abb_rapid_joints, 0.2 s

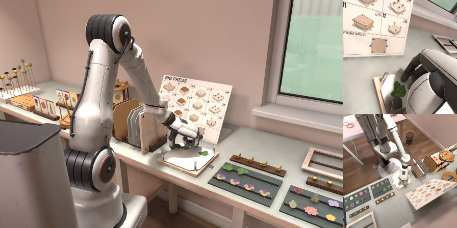R joints 5 21 124 -87 33 122, 609 -138 23, 15 4 -99, 46 -89 3, 27, tips 24 33 155, 23 100 156, 9 62 103, -14 58 91, -30 56 82. Torso joints 477. Base. Camera -460 -382 664, 88 25 -39, 27 -96 -2
MoveAbsJ [5.3,20.7,123.7,-87.1,32.7,121.7], vmax, fine, tool0;
g_MoveTo 26.5;
Set_thumb [23.6,33.0,154.5];
Set_index [23.4,99.7,156.2];
Set_middle [8.9,61.9,102.8];
Set_ring [-13.9,57.6,91.1];
Set_little [-30.3,55.9,82.1];
Set_torso [477.4];
Set_base [0.0,0.0,0.0];

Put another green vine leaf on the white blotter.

MoveAbsJ [5.4,19.3,123.8,-84.8,33.0,118.8], vmax, fine, tool0;
Set_thumb [22.9,32.9,154.6];
Set_index [23.1,99.8,156.1];
Set_middle [8.9,61.9,102.9];
Set_ring [-13.9,57.7,91.0];
Set_little [-30.6,56.0,81.4];
